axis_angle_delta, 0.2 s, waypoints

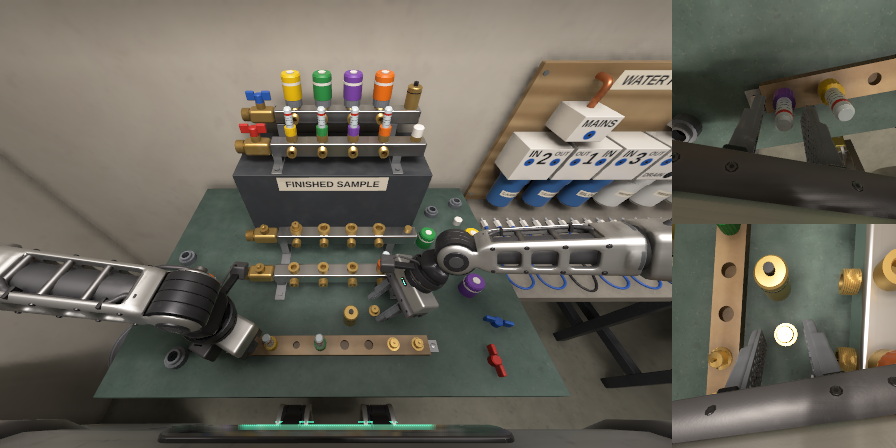R 294 -93 839, -13 51 -85, 97 26 1, 38. L 222 182 855, 1 0 -100, -42 -91 -1, 37. Base. Head 0 50. Camera 117 0 1331, 64 0 -77, 0 -100 0

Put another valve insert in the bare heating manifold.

right position: 0.0 0.0 1.7; rotation: -0.86 0.50 0.11 0.1
left position: 0.0 0.0 0.0; rotation: -0.62 0.66 0.43 0.6
base: 0.0 0.0 0.0
head: 0.0 -0.1
